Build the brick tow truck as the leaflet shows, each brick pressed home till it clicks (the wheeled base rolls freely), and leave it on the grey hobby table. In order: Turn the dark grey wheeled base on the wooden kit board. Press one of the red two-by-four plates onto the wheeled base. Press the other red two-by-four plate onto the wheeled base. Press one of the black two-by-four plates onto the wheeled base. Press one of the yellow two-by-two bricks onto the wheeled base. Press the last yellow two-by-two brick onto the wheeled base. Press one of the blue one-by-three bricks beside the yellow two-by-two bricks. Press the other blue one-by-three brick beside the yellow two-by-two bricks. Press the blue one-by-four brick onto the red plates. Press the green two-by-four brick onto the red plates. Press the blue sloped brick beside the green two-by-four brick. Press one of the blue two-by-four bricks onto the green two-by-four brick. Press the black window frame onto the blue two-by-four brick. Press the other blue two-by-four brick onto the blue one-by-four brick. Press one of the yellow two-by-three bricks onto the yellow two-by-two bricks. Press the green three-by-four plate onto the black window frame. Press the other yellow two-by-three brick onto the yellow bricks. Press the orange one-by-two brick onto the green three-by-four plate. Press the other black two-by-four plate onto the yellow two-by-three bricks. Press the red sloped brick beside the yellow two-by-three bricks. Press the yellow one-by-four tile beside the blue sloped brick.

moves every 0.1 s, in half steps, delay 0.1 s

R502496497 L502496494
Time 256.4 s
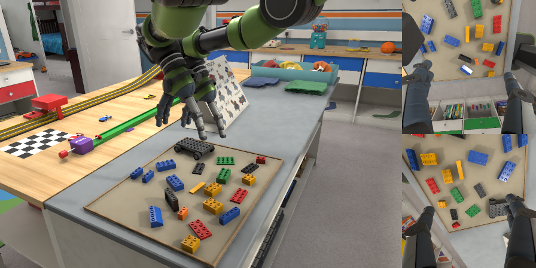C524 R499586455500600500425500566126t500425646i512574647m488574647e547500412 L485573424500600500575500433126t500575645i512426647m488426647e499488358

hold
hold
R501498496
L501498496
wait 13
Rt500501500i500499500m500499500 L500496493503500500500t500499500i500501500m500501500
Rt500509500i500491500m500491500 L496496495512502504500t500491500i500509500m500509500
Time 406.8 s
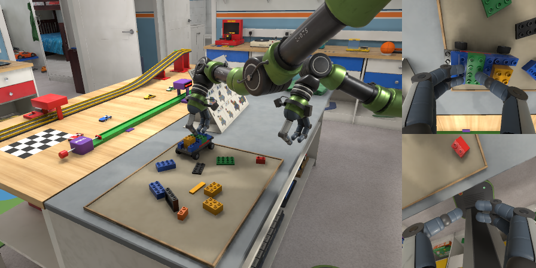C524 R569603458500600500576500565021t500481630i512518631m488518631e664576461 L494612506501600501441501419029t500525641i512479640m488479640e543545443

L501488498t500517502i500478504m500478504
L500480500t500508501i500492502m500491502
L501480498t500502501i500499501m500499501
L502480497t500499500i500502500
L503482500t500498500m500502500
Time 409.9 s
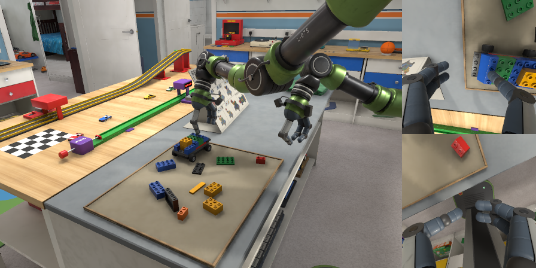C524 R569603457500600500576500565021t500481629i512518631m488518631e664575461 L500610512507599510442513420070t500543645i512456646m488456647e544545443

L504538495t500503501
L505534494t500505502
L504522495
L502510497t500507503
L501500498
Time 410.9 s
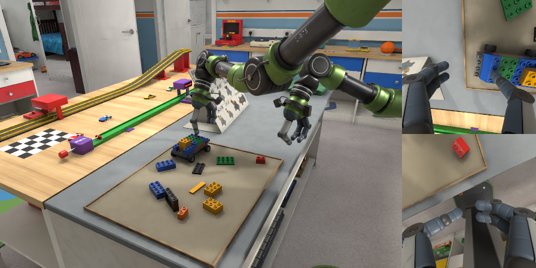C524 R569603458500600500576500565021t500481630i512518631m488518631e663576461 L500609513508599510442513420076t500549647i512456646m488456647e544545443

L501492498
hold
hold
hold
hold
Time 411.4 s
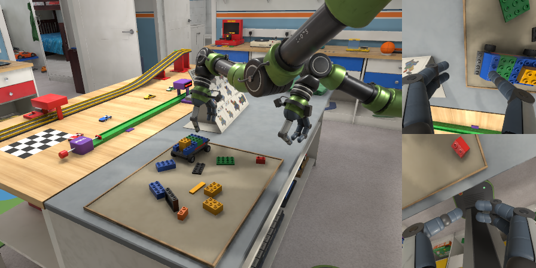C524 R569603458500600500576500565021t500481630i512518631m488518631e664576461 L500607513508599511442514420073t500545646i512456646m488456647e544546443

L499506494
L498516493500500497500
L497526490
L498530493
L502530494500500500500
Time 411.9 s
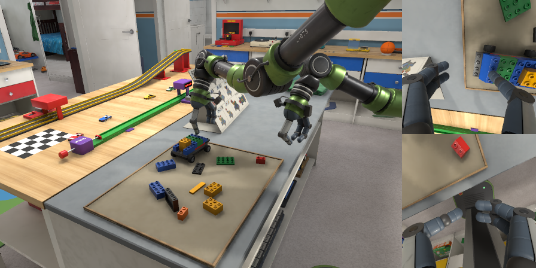C524 R569603458500600500576500565021t500481630i512518631m488518631e664576461 L499609512509599511442514420073t500545646i512456646m488456647e543545443

L505534494
L505544494
L504550491
L504550491t500505501
L505546494
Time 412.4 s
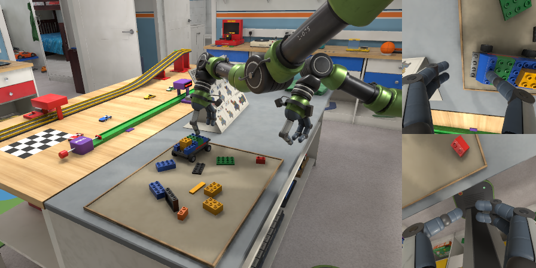C524 R570602457500600500576500565021t500481630i512518631m488518631e663575461 L499611512506599509442511419067t500540644i512456646m488456647e543544444

L504532495t500509502
L502516497t500509503
L501502498t500509503
L500490500t500507503
L501480498t500504502
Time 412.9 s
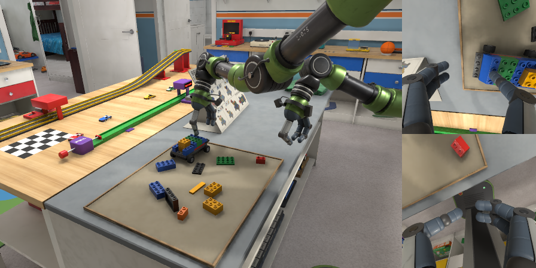C524 R569603458500600500576500565021t500481629i512518631m488518631e663576461 L499610512507599508442510419075t500548645i512456646m488456647e543544444

L501474498t500501501
L502474497t500498500
Lt500495499
hold
hold
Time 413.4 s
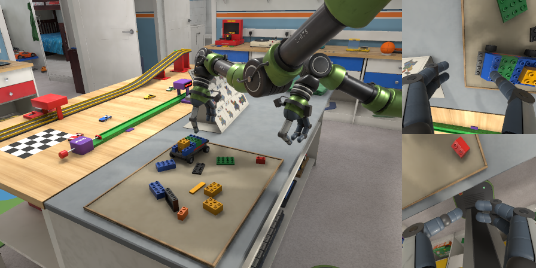C524 R569603458500600500576500565021t500481630i512518631m488518631e664576461 L499607512509599511442514420075t500547646i512456646m488456647e543546443

hold
hold
L498498496499500502500t500493491i500509489m500508489
L496498492t500489485i500512484m500512484
L494498488498500503500t500488485i500511486m500511486
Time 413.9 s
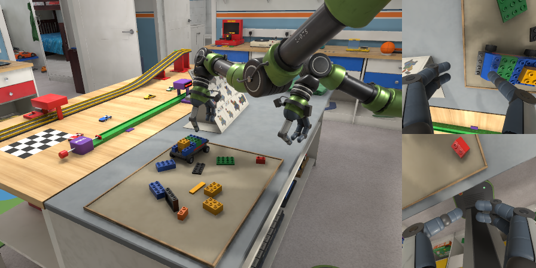C524 R569603458500600500576500565021t500481630i512518631m488518631e664576461 L499606512509599510442514420062t500541641i512462641m488462641e543546443

L492500487t500489491i500510493m500510493
L492500487498500503500t500489496i500511498m500510498
L491500486t500489499i500512500m500512500
L492502484495500504500t500488500i500511500m500512500
L489504482495500504500t500495498i500504499m500504499
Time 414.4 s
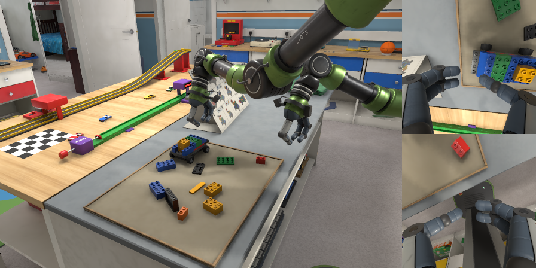C524 R569603458500600500576500565021t500481630i512518631m488518631e664576461 L497607509507599509442512420027t500523629i512479631m488479631e543546442

L490506480494502505500t500498500i500503500m500503500
L487508478492502507500t500496499i500503499m500503499
L487508478492500507500t500489494i500509496m500509496
L487508478492500507500t500499499i500502499m500502499
L487508480494500505500t500494497i500506498m500506498
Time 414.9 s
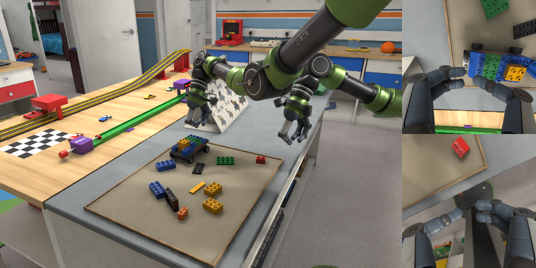C524 R569603458500600500576500565021t500481630i512518631m488518631e664576461 L495608505503600504441505419008t500513626i512488628m488487629e543547441

L489508482494500505500t500504504i500497502m500497502
L491506486496500505500i500497502
L494504491
L496504492
L498504493499500502500
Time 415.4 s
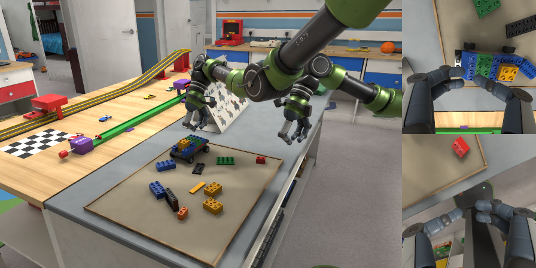C524 R569603458500600500576500565021t500481630i512518631m488518631e664576461 L492610503500600501441501419013t500516629i512486630m488485630e543548440

L498504493
L499504494
hold
L500502497
hold
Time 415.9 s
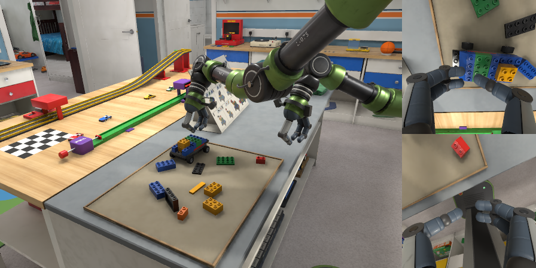C524 R569603458500600500576500565021t500481630i512518631m488518631e664576461 L492611502500600500441500419014t500516629i512485630m488485630e543548440

hold
hold
L502508497
L502518497
L502526497
L502526497
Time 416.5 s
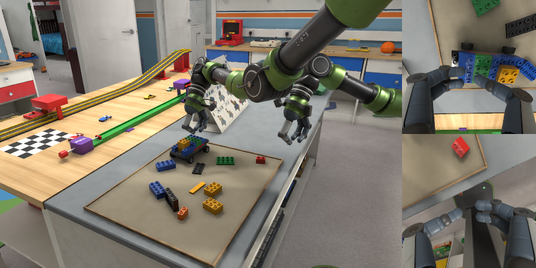C524 R569603458500600500576500565021t500481630i512518631m488518631e664576461 L492613502500600500441500419014t500516629i512485630m488485630e543548440

L501520498
L501512498
hold
hold
hold
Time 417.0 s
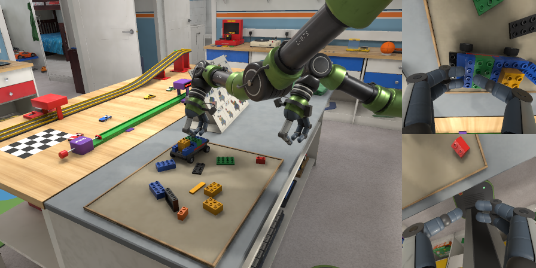C524 R569603458500600500576500565021t500481630i512518631m488518631e664576461 L492616502500600500441500419013t500515628i512485630m488485630e542548440

Lt500500502i500501501m500501501
Lt500497501i500504500m500504500
Li500505500m500505500
Lt500497502i500505500m500505500
Lt500497501i500499500m500499500
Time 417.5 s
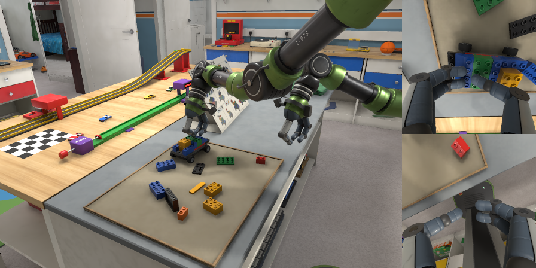C524 R569603458500600500576500565021t500481629i512518631m488518631e664576461 L492616502500600500441500419006t500512628i512489631m488489631e542548440

Lt500496501i500498500m500498500
Lt500500499i500501499m500501499
L501504498499500502500t500499498i500504499m500504499
L502510497496500502500t500499498i500505499m500505499
L504518495495500504500
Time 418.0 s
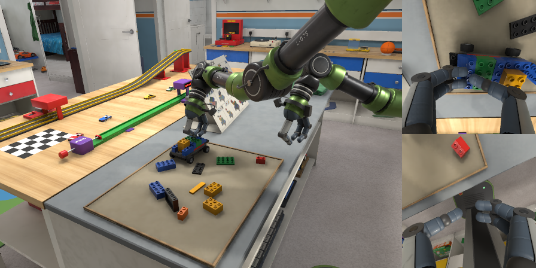C524 R569603458500600500576500565021t500481630i512518631m488518631e664576461 L492617502500600500441500419001t500508628i512491630m488491630e543548440

L505526494
L505536494
L506544492497500500500
L506546489
hold
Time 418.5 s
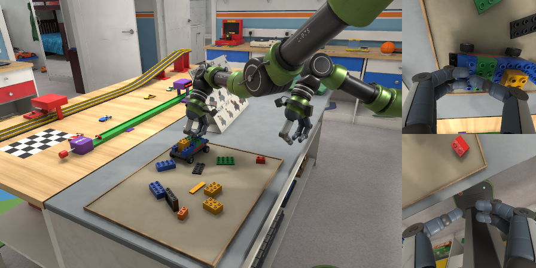C524 R570602457500600500576500565021t500481630i512518631m488518631e663575461 L492617502497600498441497419001t500509626i512492628m488492628e542545442

L503534490500500497500
L502518491501500496500
L500506493502500494500
L501494496504500495500
L501492496504500495500
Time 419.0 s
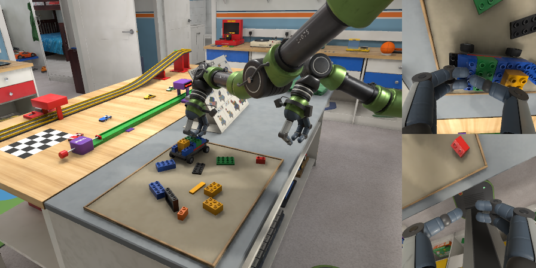C524 R569603458500600500576500565021t500481630i512518631m488518631e663576461 L492617502499600499441498419000t500509626i512492629m488492629e542546442

hold
L502494497
Li500502499m500502499
Lt500498499
hold
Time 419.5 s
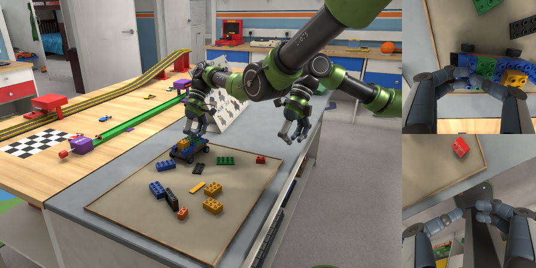C524 R569603458500600500576500565021t500481630i512518631m488518631e663576461 L492617502500600500441500419000t500509628i512492630m488492630e542548440

Lt500498500i500501500m500501500
hold
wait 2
Lt500499499
L500496500i500501500m500501500
L500492500t500501500i500499500m500499500
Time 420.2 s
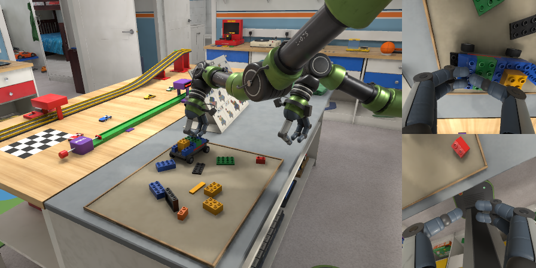C524 R569603458500600500576500565021t500481630i512518631m488518631e664576461 L492616502500600500441500419000t500509629i512492631m488492631e543548440

L500484497t500502500i500498500m500498500
L499462494t500504500i500496500m500496500
L497444485t500510500i500490500m500490500
L484442455500504500500t500509501
L470456417500510500500i500494500m500494500
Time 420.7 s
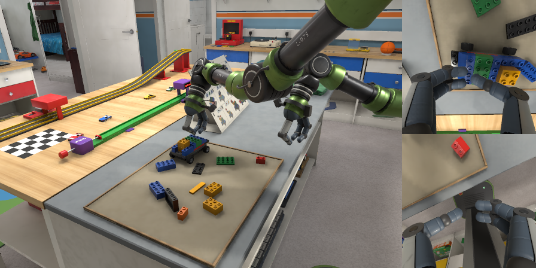C524 R569603458500600500576500565021t500481630i512518631m488518631e664576461 L492612501500600500441500419009t500513629i512487631m488487631e543549439

L458482387500516500500
L451502372500520500500
L449516368499524502500
L449522368499526502500
L449522368499526502500
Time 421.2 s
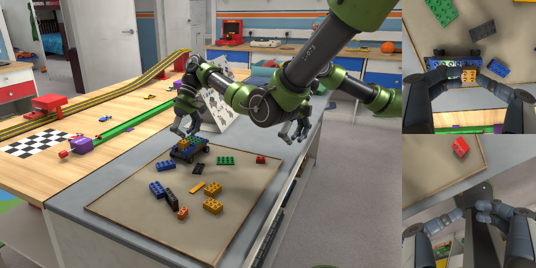C524 R569603458500600500576500565021t500481630i512518631m488518631e664576461 L484608481500600501433501426021t500519630i512482631m488481631e544561423

L451524370499526502500
L449524368499526502500
L451524370499524502500
L449526368499522502500
L452528375500520500500
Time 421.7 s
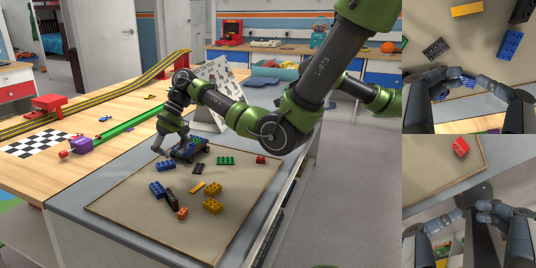C524 R569603458500600500576500565021t500481630i512518631m488518631e664576461 L473613455500600500420500439021t500520630i512482631m488481631e548569406

L460530397500516500500
L471528423
L484524455
L494520478499502502500
L499512494
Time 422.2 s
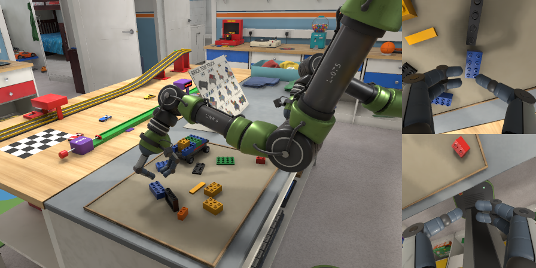C524 R569603458500600500576500565021t500481630i512518631m488518631e663576461 L465618435500600500415500448021t500520630i512482631m488481631e551573396

hold
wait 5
L502498501
hold
hold
L503512500
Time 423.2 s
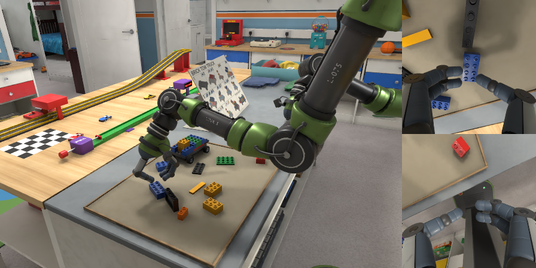C524 R569603458500600500576500565021t500481630i512518631m488518631e663576461 L465620435500600500415500448021t500520630i512482631m488481631e551573396

L503524500
L503530500
L501526498
L500518500
L501512498
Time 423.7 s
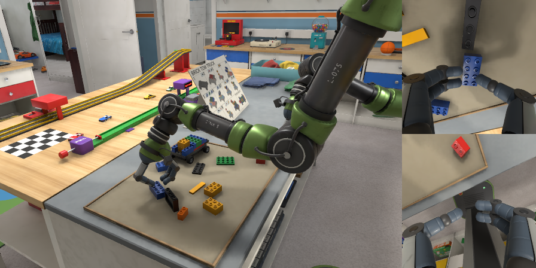C524 R569603458500600500576500565021t500481630i512518631m488518631e663576461 L465624435500600500415500448021t500520630i512482631m488481631e551573396

hold
hold
hold
Lt500496500i500504500m500504500
Lt500495500i500505500m500505500
Lt500495500i500505500m500505500
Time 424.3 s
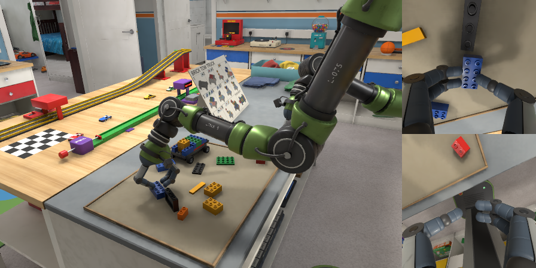C524 R569603458500600500576500565021t500481630i512518631m488518631e663576461 L465626435500600500415500448019t500519630i512482631m488482631e551573395

Lt500495500i500505500m500505500
Lt500498499i500502499m500502499
Lt500496497i500503498m500503498
Lm500503497
L502496501
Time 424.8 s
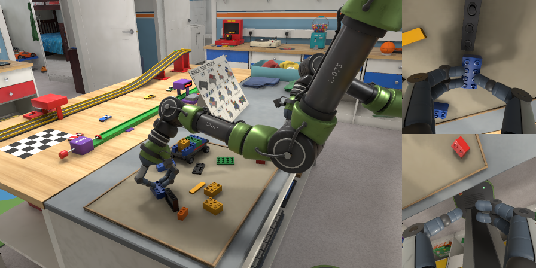C524 R569603458500600500576500565021t500481630i512518631m488518631e663576461 L465626435500600500415500448014t500516630i512485631m488485631e551573395

L502486501m500503498
L506472509
L512458524502498501500
L523450553500492500500
L533444583500486500500
